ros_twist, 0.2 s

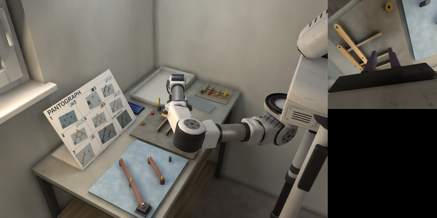R 671 -39 105, 0 1 -100, 23 97 1, 32. Camera 227 890 928, 39 -71 -59, -87 -48 1

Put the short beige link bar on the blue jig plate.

twist: {linear: {x: 0.022, y: -0.238, z: -0.011}, angular: {x: -0.01, y: 0.00, z: 0.41}}
gripper: {position: 0.032}
